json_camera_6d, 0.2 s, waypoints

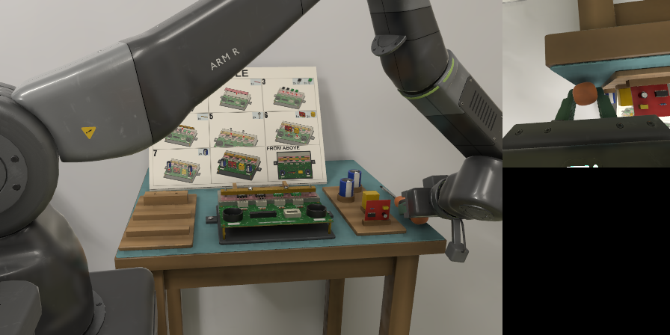R 315 80 846, -9 21 97, -100 3 -9, 32. Base. Camera 360, 0 -95 -30
{"arm": {"position": [0.315, 0.080, 0.846], "rotation": [0.045, 0.978, -0.204, -0.995, 0.026, -0.093], "gripper": 0.032}, "base": [0.000, 0.000, 0.000]}

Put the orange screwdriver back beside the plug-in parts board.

{"arm": {"position": [0.315, 0.084, 0.847], "rotation": [0.045, 0.978, -0.204, -0.995, 0.026, -0.094], "gripper": 0.038}, "base": [0.000, 0.000, 0.000]}
